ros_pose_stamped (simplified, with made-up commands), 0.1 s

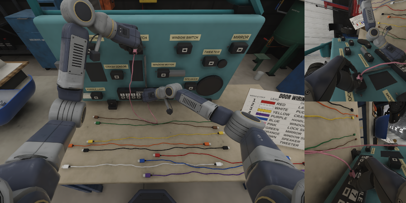R 650 25 140, 67 7 -73, -18 98 -6, 3, tips 22 38 122, 16 68 126, 7 44 63, -10 43 56, -22 41 51. L 635 81 461, 69 -2 -73, 4 100 1, 11, tips 15 -29 124, 15 -65 126, 6 -44 74, -10 -40 66, -21 -40 59. Base. Head 0 48. Camera 114 0 710, 67 0 -75, 0 -100 0
right_pose: {position: {x: 0.6502, y: 0.0246, z: 0.1397}, orientation: {x: -0.096, y: 0.926, z: 0.003, w: 0.364}}
right_gripper: {position: 0.0030}
right_thumb: {thumb_x: 0.0218, thumb_y: 0.0383, thumb_z: 0.1222}
right_index: {index_x: 0.0158, index_y: 0.0681, index_z: 0.1257}
right_middle: {middle_x: 0.0066, middle_y: 0.0444, middle_z: 0.0631}
right_ring: {ring_x: -0.0104, ring_y: 0.0428, ring_z: 0.0563}
right_little: {little_x: -0.0217, little_y: 0.0414, little_z: 0.0511}
left_pose: {position: {x: 0.6345, y: 0.0807, z: 0.4615}, orientation: {x: 0.019, y: 0.929, z: -0.002, w: 0.369}}
left_gripper: {position: 0.0107}
left_thumb: {thumb_x: 0.0147, thumb_y: -0.0289, thumb_z: 0.1244}
left_index: {index_x: 0.0153, index_y: -0.0654, index_z: 0.1258}
left_middle: {middle_x: 0.0064, middle_y: -0.0437, middle_z: 0.0739}
left_ring: {ring_x: -0.0098, ring_y: -0.0404, ring_z: 0.0658}
left_little: {little_x: -0.0212, little_y: -0.0396, little_z: 0.0591}
base: {forward: 0.0000, left: 0.0000, turn_left: 0.000}
head: {pan: 0.001, tilt: 0.838}

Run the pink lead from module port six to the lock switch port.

right_pose: {position: {x: 0.6378, y: 0.0229, z: 0.1467}, orientation: {x: -0.064, y: 0.926, z: 0.002, w: 0.371}}
right_gripper: {position: 0.0000}
right_thumb: {thumb_x: 0.0163, thumb_y: 0.0399, thumb_z: 0.1219}
right_index: {index_x: 0.0158, index_y: 0.0592, index_z: 0.1238}
right_middle: {middle_x: 0.0066, middle_y: 0.0437, middle_z: 0.0700}
right_ring: {ring_x: -0.0103, ring_y: 0.0414, ring_z: 0.0621}
right_little: {little_x: -0.0211, little_y: 0.0400, little_z: 0.0563}
left_pose: {position: {x: 0.6346, y: 0.0804, z: 0.4615}, orientation: {x: 0.019, y: 0.929, z: -0.002, w: 0.370}}
left_gripper: {position: 0.0109}
left_thumb: {thumb_x: 0.0148, thumb_y: -0.0286, thumb_z: 0.1244}
left_index: {index_x: 0.0160, index_y: -0.0650, index_z: 0.1257}
left_middle: {middle_x: 0.0065, middle_y: -0.0440, middle_z: 0.0733}
left_ring: {ring_x: -0.0099, ring_y: -0.0405, ring_z: 0.0657}
left_little: {little_x: -0.0218, little_y: -0.0397, little_z: 0.0587}
head: {pan: 0.004, tilt: 0.837}
